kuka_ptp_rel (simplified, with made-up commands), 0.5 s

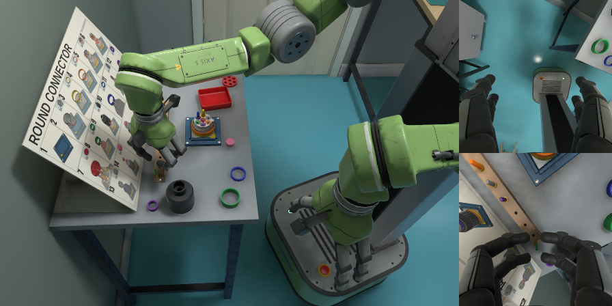R joints -5 26 19 52 138 121 17, 603 -149 63, -1 0 -100, -60 80 1, 14, tips 18 -15 131, 18 15 131, -18 15 131, -18 -15 131. L joints 1 -45 90 68 120 148 -151, 404 201 176, 0 0 -100, 0 -100 0, 126, tips 18 74 147, 18 -74 147, -18 -74 147, -18 74 147. Torso joints 749. Base. Camera 667 343 749, -26 -52 -81, -92 40 4

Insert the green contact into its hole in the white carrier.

R: PTP_REL {A1 -0.41, A2 2.09, A3 -2.50, A4 -2.42, A5 2.25, A6 -4.48, A7 -1.27}
R: GRIP(14.1)
